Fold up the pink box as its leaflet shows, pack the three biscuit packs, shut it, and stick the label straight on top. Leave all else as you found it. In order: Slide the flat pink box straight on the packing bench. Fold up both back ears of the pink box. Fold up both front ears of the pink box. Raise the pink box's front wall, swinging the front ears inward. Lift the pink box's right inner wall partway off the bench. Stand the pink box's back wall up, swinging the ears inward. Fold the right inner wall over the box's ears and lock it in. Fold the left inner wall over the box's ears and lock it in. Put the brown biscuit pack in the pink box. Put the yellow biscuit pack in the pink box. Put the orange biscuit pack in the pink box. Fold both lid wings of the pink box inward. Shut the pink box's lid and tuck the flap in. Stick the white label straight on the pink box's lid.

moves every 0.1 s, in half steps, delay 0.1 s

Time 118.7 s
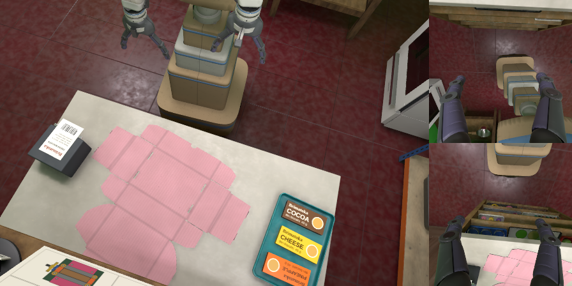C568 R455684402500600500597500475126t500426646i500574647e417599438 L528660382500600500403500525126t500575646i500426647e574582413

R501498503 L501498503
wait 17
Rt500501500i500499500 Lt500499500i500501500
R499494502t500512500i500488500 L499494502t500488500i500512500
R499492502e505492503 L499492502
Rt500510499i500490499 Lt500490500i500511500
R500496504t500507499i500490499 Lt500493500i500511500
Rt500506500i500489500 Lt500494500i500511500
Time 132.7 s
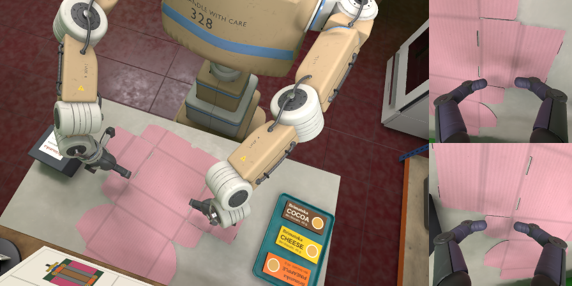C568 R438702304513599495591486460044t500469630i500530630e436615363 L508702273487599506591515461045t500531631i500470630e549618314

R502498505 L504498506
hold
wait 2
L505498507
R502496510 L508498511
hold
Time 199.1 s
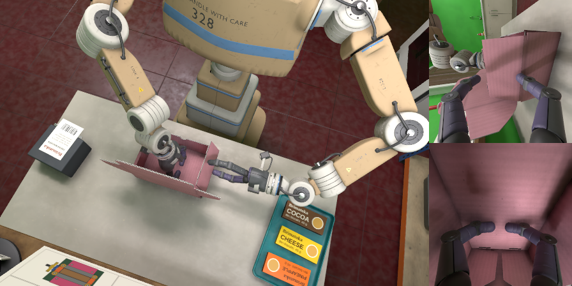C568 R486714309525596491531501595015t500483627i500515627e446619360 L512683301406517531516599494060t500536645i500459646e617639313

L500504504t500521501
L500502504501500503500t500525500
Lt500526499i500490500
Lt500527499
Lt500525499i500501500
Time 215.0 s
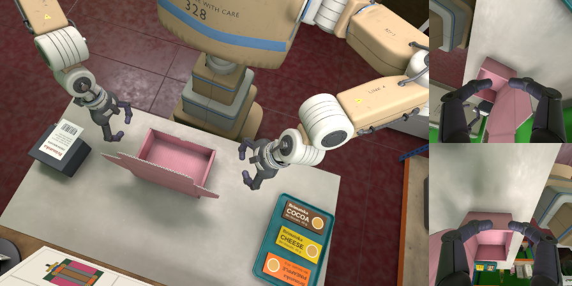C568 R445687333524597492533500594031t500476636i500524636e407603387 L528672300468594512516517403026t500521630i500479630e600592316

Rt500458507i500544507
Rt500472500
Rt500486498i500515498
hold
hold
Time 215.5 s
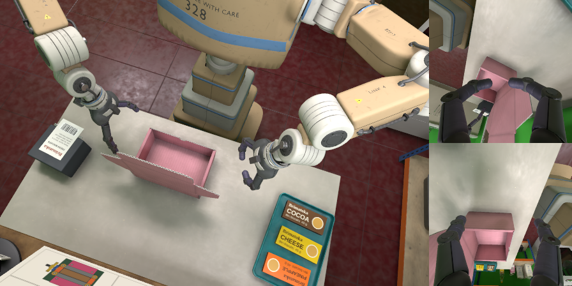C568 R445687333524597492533500594126t500426646i500573647e407603387 L528672300468594512516517403026t500521630i500479630e600592316

Lt500502501i500499501
Lt500514508i500486509
Lt500543511i500457513
Lt500563502i500438504
Lt500562488i500437489
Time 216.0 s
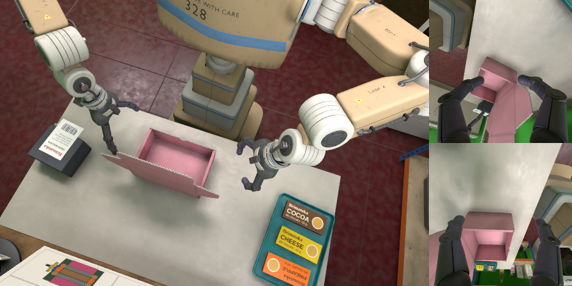C568 R445687333524597492533500594126t500425646i500574647e407603387 L528672300468594512516517403082t500550641i500452643e600592316

Li500460486
Li500479489
Lt500505497
Lt500502499
Rt500508500i500492500 L509500500497498501500t500491508i500510506
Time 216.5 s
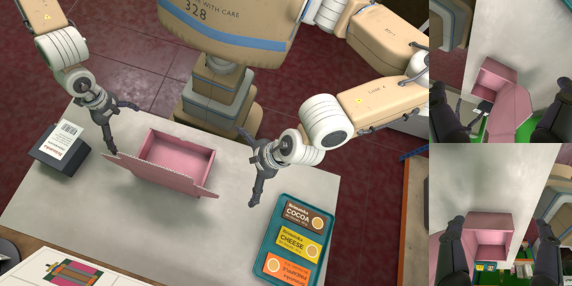C568 R445687333524597492533500594126t500425646i500574647e407603387 L528672300468594512516517403126t500601627i500398629e600592316

Rt500512500i500488500 L533508487494492504500t500488510i500513508
Rt500511500i500489500 L563516475488486507500t500488510i500512508
Rt500509499i500490499 L594524462481478511500t500487509i500511507
Rt500506500i500490500 L612528452479470512500t500487509i500513509
Rt500505500i500489500 L616528450481458511500t500489507i500513508
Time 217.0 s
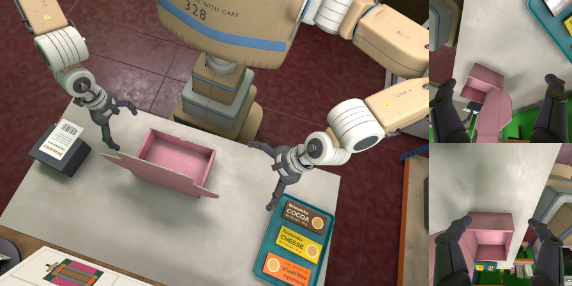C568 R445687333524597492533500594101t500440646i500558647e407603387 L543676293461592498527509404126t500584640i500414639e614597320

Rt500506500i500489500 L610524449485446508500t500496501i500508503e585542553
Rt500507500i500489500 L588512456493442505500t500501499i500503501
Rt500508500i500489500 L570504461498440504500t500499500i500506503
Rt500508500i500489500 L558502464503438504500t500487505i500521507
Rt500508500i500488500 L554504466503440504500t500497502i500501501
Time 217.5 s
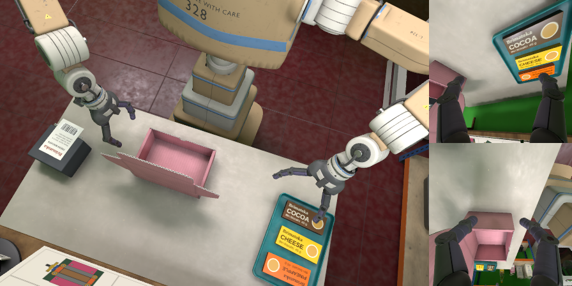C568 R445687333524597492533500594075t500451646i500542647e407603387 L568681280464589472569505427126t500577644i500426646e635607332

Rt500508500i500488500 L553512468503446504500
Rt500507500i500488500 L549524468503456504500
Rt500511500i500488500 L542536474502474501500t500502499
Rt500512500i500494500 L531538482
Rt500512500i500495500 L517522493
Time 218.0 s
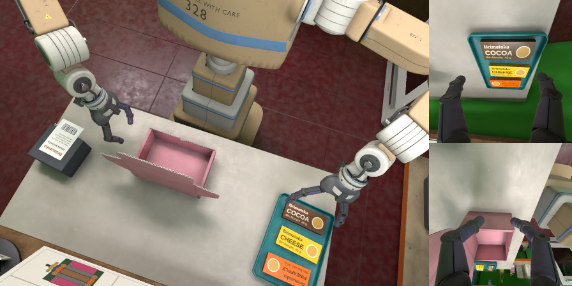C568 R445687333524597492533500594043t500465646i500525647e407603387 L581688272474589463590509458126t500575646i500426646e637610334

Rt500509500 L504504500
Rt500506498i500487496 L498496504
Rt500505500i500499500
Rt500507498i500491497
Rt500502501i500505502
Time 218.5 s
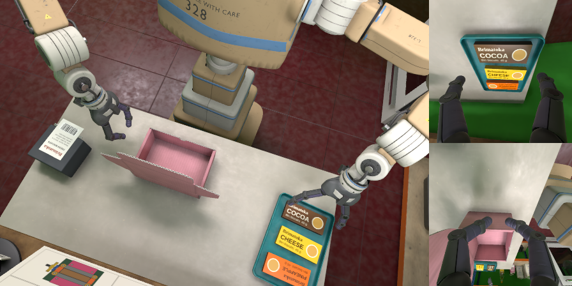C568 R445687333524597492533500594023t500477646i500517646e407603387 L582690271474589462590508457126t500575646i500426646e637612335

Ri500504501 L496494503
R498498504
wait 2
Ri500501500
hold
L501516503
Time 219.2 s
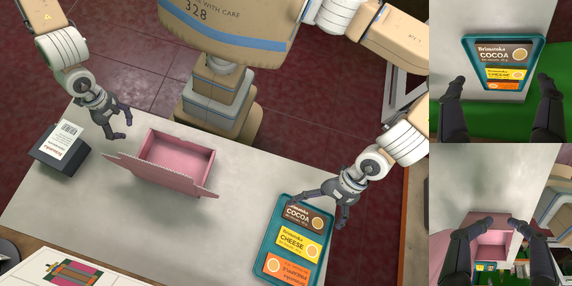C568 R445687333524597492533500594025t500479646i500520647e407603387 L582690271474589462590508457126t500575646i500426646e637611334

L503542504
L504554502
L504552502
L501544503
L500536504
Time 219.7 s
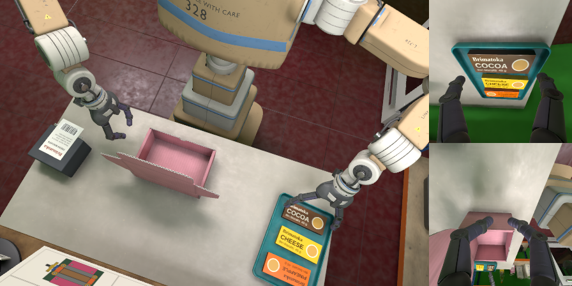C568 R445687333524597492533500594026t500479646i500521647e407603387 L582700271474589463590508457126t500575646i500426646e636614333

L497528505498500499500
L492518507495500496500
L490510506495500491500e486510489
L492508507495500488500e485510486
L496504505495500491500e486502487
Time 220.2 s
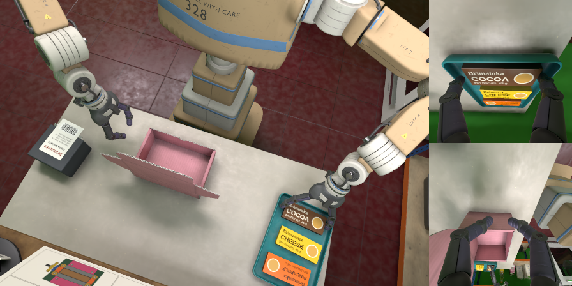C568 R445687333524597492533500594026t500479646i500521647e407603387 L581707271477589461590505457126t500575645i500426646e634617331

hold
hold
Lt500498500i500503500
Lt500494500i500506500
Lt500494500i500506500
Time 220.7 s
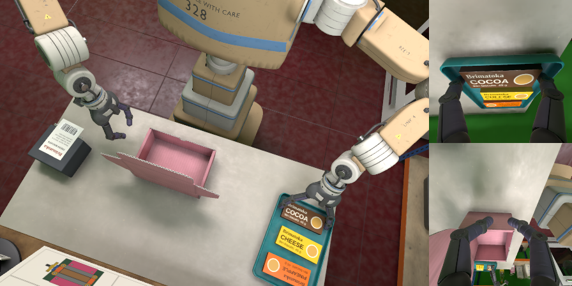C568 R445687333524597492533500594026t500479646i500521647e407603387 L581708272480589459590500457126t500574646i500427646e633617330

Lt500498501i500503501
Lt500495503i500509504
Lt500493503i500513504
Li500512504
Lt500492502
Li500511503
hold
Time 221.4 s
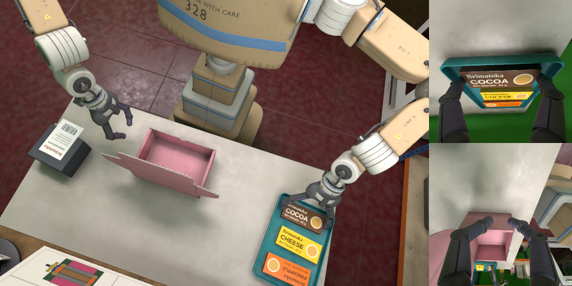C568 R445687333524597492533500594026t500479646i500521647e407603387 L581708271480589459590501457124t500571646i500430647e633617330

hold
L501464503
L501432503
L498408504
L492400507
L470402521501498498500
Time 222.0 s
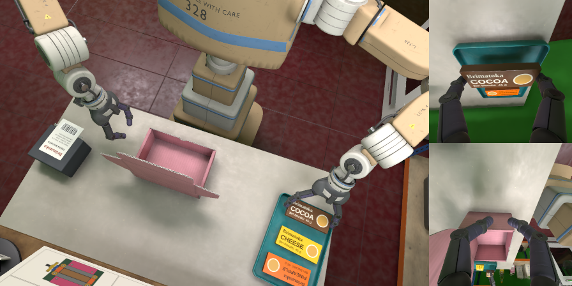C568 R445687333524597492533500594026t500479646i500521647e407603387 L581695272480589459590501457124t500571646i500430647e635614332

L443418539501496498500
L414448558501494498500
L392474572500492500500e417454442
L384492579500492500500
L383494581500494500500
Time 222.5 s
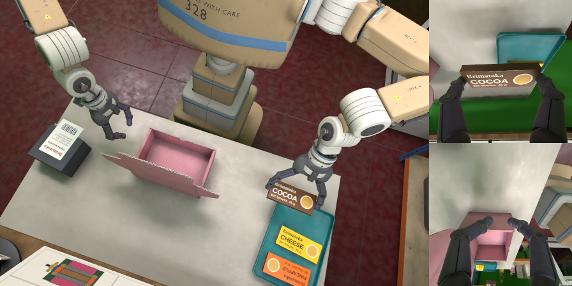C568 R445687333524597492533500594026t500479646i500521647e407603387 L561681284483589458592500462124t500571646i500430647e626605325

L378496581500494500500e341448447
L376496575502494501500e322440469
L376496562e323442494
L378498549502498501500e339464510
L381498538500498500500
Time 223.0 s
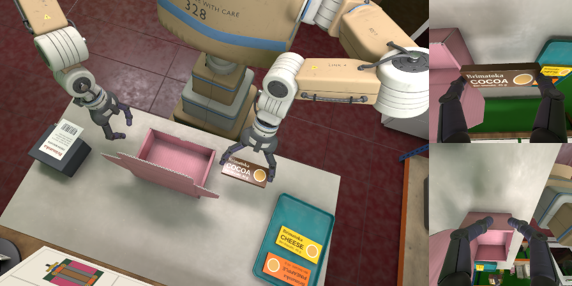C568 R445687333524597492533500594026t500479646i500521647e407603387 L530681301485589457594500466124t500571646i500430647e586591315

L380498532
L380498528
L382498527
L382498527
L390500524e412516548
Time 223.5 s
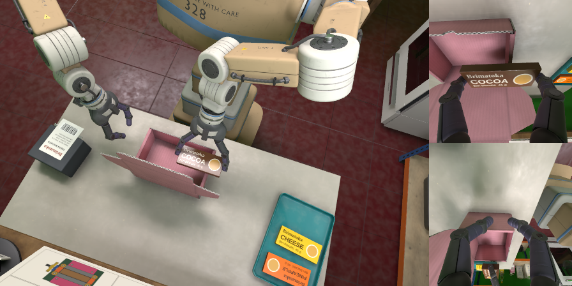C568 R445687333524597492533500594026t500479646i500521647e407603387 L498681309486589457594499467124t500571646i500430647e553591321

L421514517
L453526510
L483520503
hold
hold
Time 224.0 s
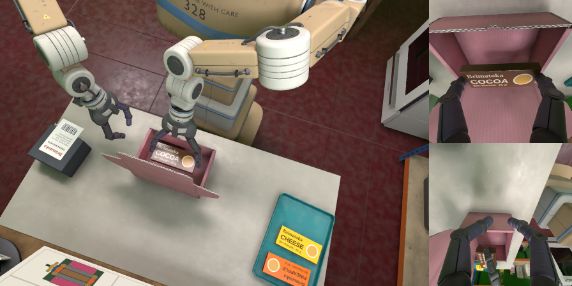C568 R445687333524597492533500594026t500479646i500521647e407603387 L483686311485589457594499467124t500571646i500430647e537596330

hold
hold
hold
L504498500
L507498499
hold
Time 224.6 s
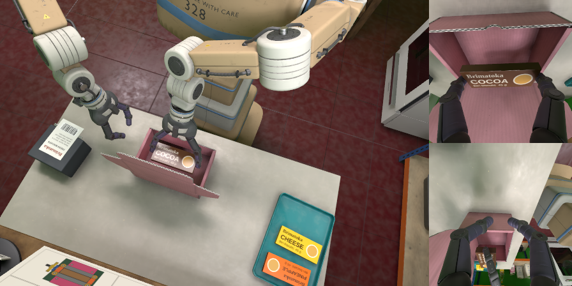C568 R445687333524597492533500594026t500479646i500521647e407603387 L483686311485589457594500467124t500571646i500430647e538596329

hold
hold
L504524502
L504550502
L504568502
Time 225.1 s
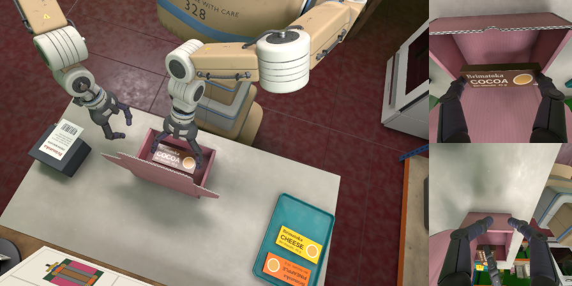C568 R445687333524597491533500594026t500479646i500521647e407603387 L483689311485589457594500467124t500571646i500430647e538598329

L504570502
L503566504
L501552503e496554494
L504538502
L504528502t500495501i500508502
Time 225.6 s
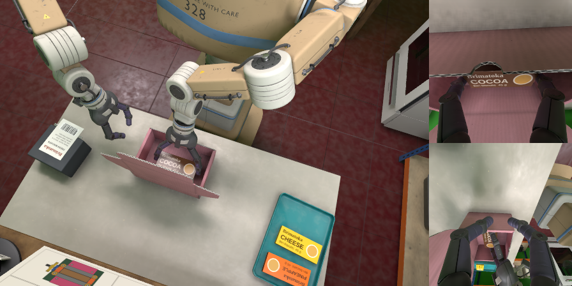C568 R445687333524597491533500594026t500479646i500521647e407603387 L483706311485589457594500467124t500571646i500430647e535611328

L504514502t500498501i500503501
Lt500501500i500499500
Lt500503500i500497500
Lt500504499i500495499
Lt500507497i500492497
Li500495497
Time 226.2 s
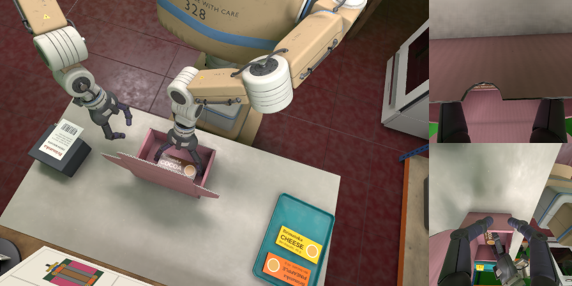C568 R445688333524597492533500594026t500479646i500521647e407603387 L483709311485589457594500467126t500575645i500425646e535615328

Li500497498
Lt500501500
hold
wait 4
L502464501
L502430501
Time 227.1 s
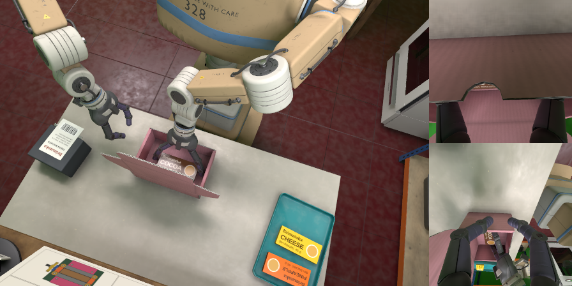C568 R445687333524597492533500594026t500479646i500521647e407603387 L483709311485589457594500467126t500580643i500421644e535615328

L504408500
L509402500t500492503i500505503
L529408496t500484503i500511503e531422495
L559420489t500487502i500511502e551420487
L603448481i500513501e583438467
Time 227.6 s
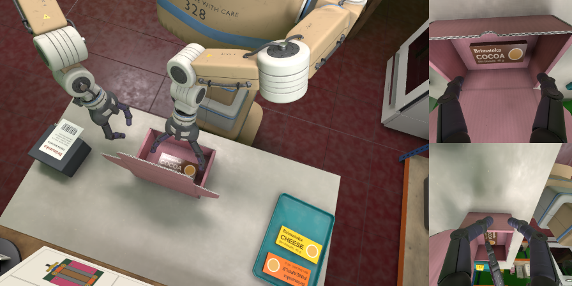C568 R445687333524597492533500594026t500479646i500521647e407603387 L485688311484589457594500466126t500572646i500426646e540600327

L632478476t500494500i500512500e608468452
L652494472t500494500i500512500e627484451
L653498470501496498500t500494500i500511500e636494458
L645496462505486498500t500494500i500512500e637500471
L634496450507474499500t500493500i500512500e630504484
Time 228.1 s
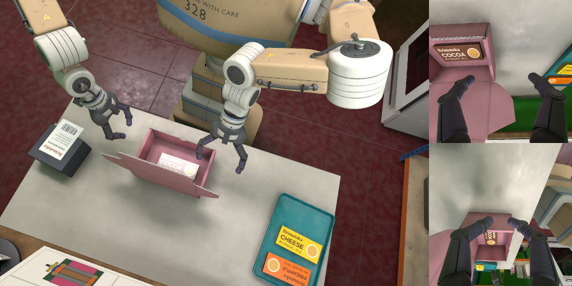C568 R445688333524597492533500594026t500479646i500521647e407603387 L517681305484589457594501467097t500559647i500445647e568590317

L617498435512458499500t500493500i500511500e605510494
L594498426514446498500t500492500i500505500e570514498
L575498423516438499500t500492500i500504500e536512500
L561496425516436499500t500492500i500502500
L554496426513436500500t500503500i500503500
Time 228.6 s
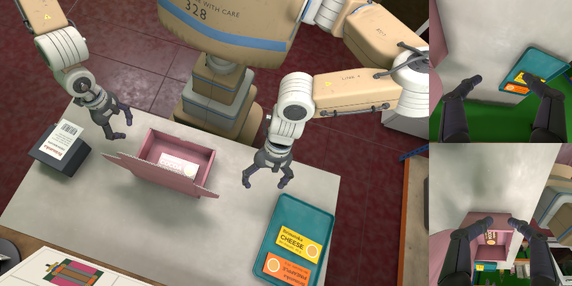C568 R445687333524597492533500594026t500479646i500521647e407603387 L546681288500593464600502505073t500548647i500458647e593591315

L552496430509436500500t500500499i500509499
L551496432504436500500t500497500i500500499
L552498434503436499500t500495500i500498500
L549498435500436500500t500499500i500497500
L549502437498436499500t500498500i500498501
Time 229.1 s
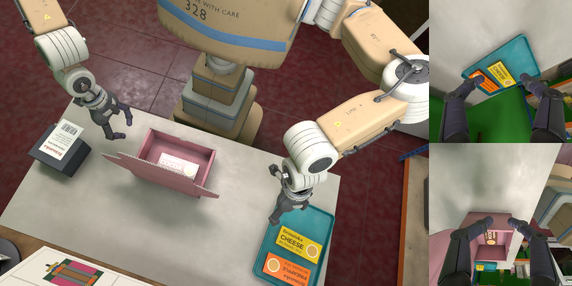C568 R445687333524597492533500594026t500479646i500521647e407603387 L561681269516596478580500560065t500543646i500462646e590595313

L549514437498442499500
L547528441498454499500i500499500
L537540451496472498500
L525546468e447562499
L513530486
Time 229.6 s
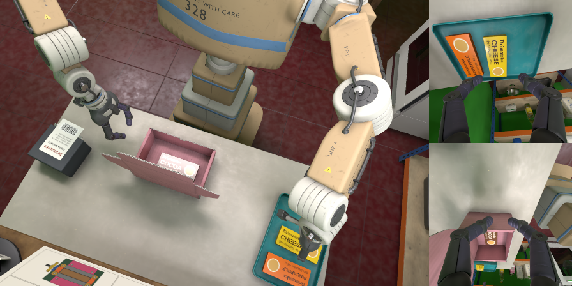C568 R445687333524597492533500594026t500479646i500521647e407603387 L573687253524596489545499589065t500541646i500460647e574607311

L506510496
hold
hold
L500526509
L499554511
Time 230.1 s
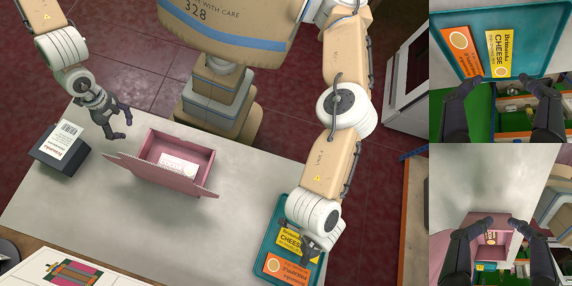C568 R445687333524597492533500594026t500479646i500521647e406603387 L575691251525596488546500589065t500541646i500460646e571612311

L499562511
L500552509
L501542507
L502534505
L502518505
